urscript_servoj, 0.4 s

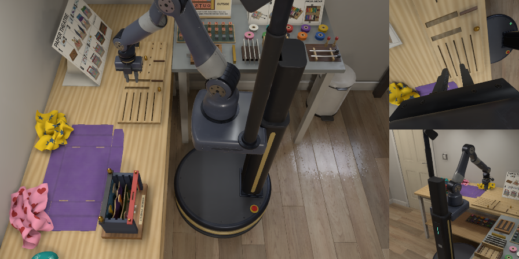R joints 18 36 97 1 46 -112, 458 -126 171, 1 1 -100, -100 -6 -1, 30. Torso joints 579. Base. Camera 104 876 1293, 4 -56 -83, -100 -7 0
servoj([0.3160, 0.6313, 1.6934, 0.0211, 0.8100, -1.9590])
rq_move(186)
set_torso([0.579])
set_base([0.000, 0.000, 0.0000])

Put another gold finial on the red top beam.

servoj([0.5504, 0.7894, 1.5174, 0.0092, 0.8314, -2.1893])
set_base([0.000, 0.000, -0.0001])
